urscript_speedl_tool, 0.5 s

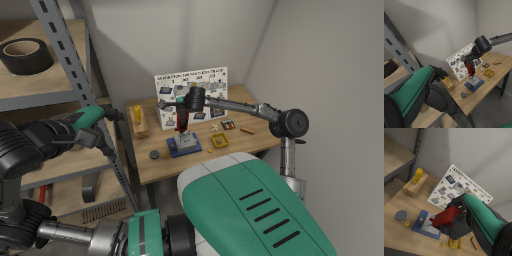R 17 577 516, 1 100 0, -24 1 97, 36, tips 15 21 124, 21 72 126, 5 72 126, -13 71 121, -27 68 109. L -149 393 277, 33 92 21, 3 21 -98, 90, tips 15 6 125, 21 -99 125, 4 -100 125, -12 -100 122, -28 -99 105. Base. Camera 850, 8 77 63, 99 -11 0

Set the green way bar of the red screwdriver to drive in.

speedl(in_tool([0.000, 0.000, 0.020, 0.00, 0.00, 0.00]), a=5) # right
rq_move(199) # right
set_thumb([0.000, 0.000, 0.000]) # right
set_index([0.000, 0.000, 0.000]) # right
set_middle([0.000, 0.000, 0.000]) # right
set_ring([0.000, 0.000, 0.000]) # right
set_little([0.000, 0.000, 0.000]) # right
speedl(in_tool([-0.001, 0.001, 0.000, 0.00, 0.00, 0.00]), a=5) # left
rq_move(15) # left
set_thumb([0.000, 0.000, 0.000]) # left
set_index([0.000, 0.000, 0.000]) # left
set_middle([0.000, 0.000, 0.000]) # left
set_ring([0.000, 0.000, 0.000]) # left
set_little([0.000, 0.000, 0.000]) # left
set_base([0.000, 0.000, 0.000])
